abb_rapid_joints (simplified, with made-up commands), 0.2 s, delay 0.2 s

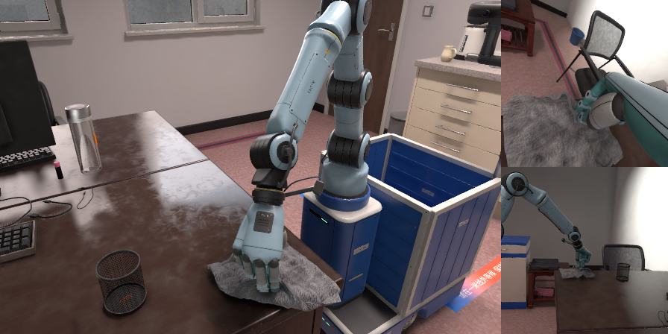R joints -28 21 -1 111 -148 -19 134, 816 354 39, -4 -3 -100, 70 71 -5, 0, tips 18 46 148, 29 59 149, 9 58 150, -12 51 67, -26 49 61. Camera 1109 771 558, -46 -77 -45, -86 51 0
MoveAbsJ [-27.5,21.1,-1.5,110.9,-147.8,-19.5,134.5], v10, fine, tool0;
g_MoveTo 0.0;
Set_thumb [18.5,46.4,148.5];
Set_index [28.8,59.3,149.4];
Set_middle [8.8,58.1,149.8];
Set_ring [-12.3,51.0,66.7];
Set_little [-26.1,49.4,60.6];

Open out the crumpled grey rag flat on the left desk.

MoveAbsJ [-27.8,22.1,-3.9,107.7,-158.4,-26.1,145.3], v80, fine, tool0;
Set_thumb [19.9,64.6,141.9];
Set_index [25.6,49.8,145.6];
Set_middle [6.7,48.8,144.2];
Set_ring [-12.5,51.4,66.4];
Set_little [-25.3,48.5,61.0];
